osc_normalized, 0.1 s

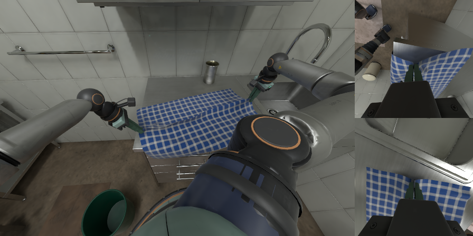R 136 -735 964, 8 -15 -99, -89 43 -13, 3. L 425 -181 965, -17 -39 -91, 90 -44 2, 2. Head -48 48. Camera 92 -58 1396, 45 -50 -74, -74 -67 0

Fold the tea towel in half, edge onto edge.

[-0.042, 0.030, 0.113, 0.003, -0.106, 0.010, 0.94, -0.013, 0.021, 0.112, -0.008, -0.011, 0.001, 0.95, 0.000, 0.000]
